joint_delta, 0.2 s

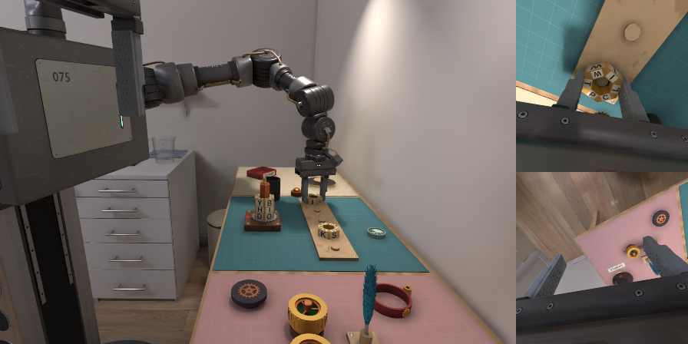R joints -26 141 50 117 -75 44 156, 420 -319 1125, 0 0 -100, 0 100 0, 110. L joints 106 37 -126 90 -64 12 -99, 564 346 826, 0 0 -100, -87 -49 0, 47. Torso joints 652. Base. Camera 609 -506 1138, -24 93 -27, 97 25 1

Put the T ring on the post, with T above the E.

R501499500501500500500500 L521503506508481513510489 B500500500
